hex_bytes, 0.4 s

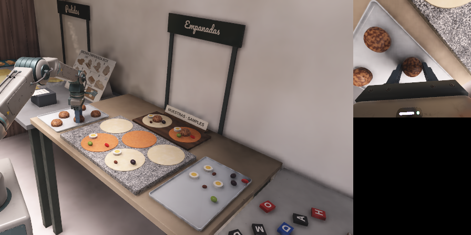R -457 650 1298, 0 100 0, 12 0 -99, 54. Base. Camera 1489, 4 42 91, 100 -9 0

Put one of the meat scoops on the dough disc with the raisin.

8017FE7198008008008BA800800800
